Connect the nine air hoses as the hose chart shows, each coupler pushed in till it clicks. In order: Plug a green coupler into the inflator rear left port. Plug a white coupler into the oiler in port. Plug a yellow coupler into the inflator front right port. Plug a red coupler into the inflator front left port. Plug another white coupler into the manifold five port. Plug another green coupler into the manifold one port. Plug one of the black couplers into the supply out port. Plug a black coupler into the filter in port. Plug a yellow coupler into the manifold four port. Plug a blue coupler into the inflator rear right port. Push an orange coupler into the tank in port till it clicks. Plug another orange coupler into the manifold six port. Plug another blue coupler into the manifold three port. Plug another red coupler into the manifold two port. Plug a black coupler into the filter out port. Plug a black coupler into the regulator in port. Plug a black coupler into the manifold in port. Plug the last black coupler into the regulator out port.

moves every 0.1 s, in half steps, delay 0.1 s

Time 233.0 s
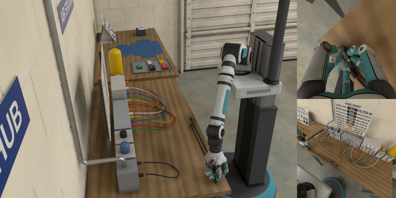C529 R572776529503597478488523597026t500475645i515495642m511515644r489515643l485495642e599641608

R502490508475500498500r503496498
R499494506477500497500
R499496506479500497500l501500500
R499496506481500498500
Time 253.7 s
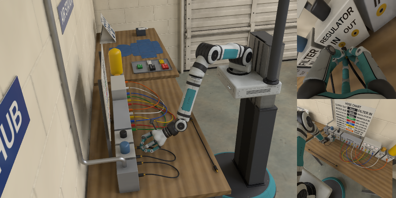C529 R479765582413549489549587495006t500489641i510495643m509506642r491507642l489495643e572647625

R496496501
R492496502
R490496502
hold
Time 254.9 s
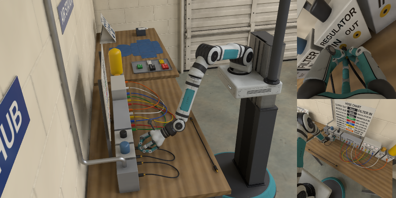C529 R476765581414549489550586495006t500490641i510496643m509507642r491508642l489496643e571649625

R469492497
hold
hold
hold
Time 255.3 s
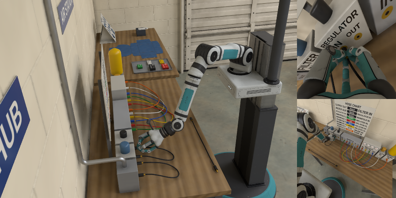C529 R475765581414550489550586495006t500490641i510496643m509507642r492508642l489496643e571649626

hold
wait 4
R490494500t500515489i471510474m480478475r519478476l529510475
R500494502t500503497i486506488m489490489r510490490l514505489
R507496503t500488504i508499500m503509501r497508501l492498500
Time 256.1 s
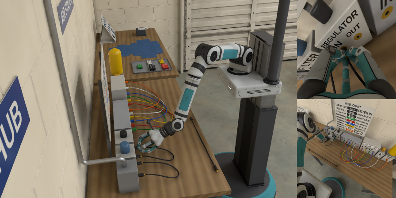C529 R475765581414549489550586495006t500489641i510495643m509507642r491508642l489495643e571649626

R511494504t500481505i518496503m509517504r491516504l483495503
R526480506t500481506i520495504m509519505r490518505l481495504
R543464509t500490503i515496504r492513504l486496504
R555444508499504496500i505498501m503505501r497505501l495499501
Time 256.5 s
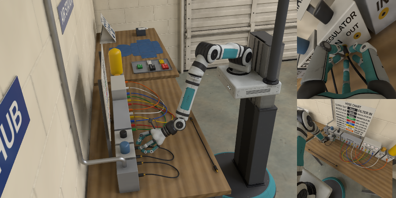C529 R478762582413549489549587494040t500471646i526492646m516522646r483522646l474491646e572646626

R564432512498510492500
R575426530496516484500i499500500m500499500
R583436551497522476500
R582458571495528470500
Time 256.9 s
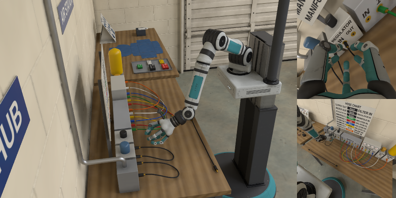C529 R493749586417555495556582489045t500470647i529491646m518525647r482525646l471491646e581630627

R581484586497532468500
R580498597496536466500
R578504599494536464500
R578506599490538467500
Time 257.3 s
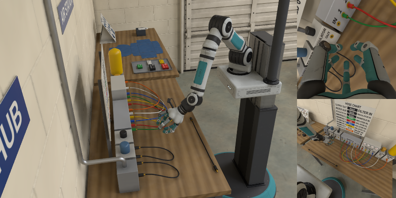C529 R511746605432573510568567471045t500470647i529491647m518524647r482525646l471491646e589614636

R577506601488540468500
R577506601487542468500
R577506601485544471500
R576506599484546473500
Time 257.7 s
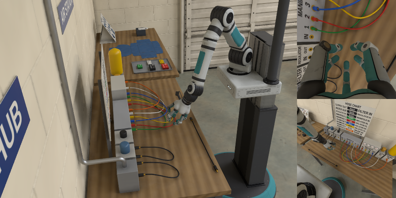C529 R526748623452586518570550449045t500470647i529491647m518524647r482525646l471491646e593605646

R573506596482548473500
R571506594482550477500
R570508591483550479500
R567510587484550483500
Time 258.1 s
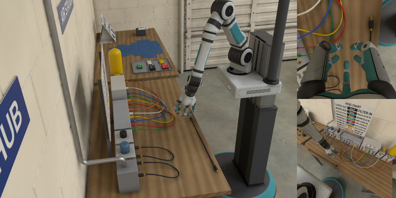C529 R544750646477596518551528419045t500470647i529491647m518524647r482525646l471491646e596599657

R562514584484550485500
R553524572489546486500
R541534554493538487500
R526538533498524490500
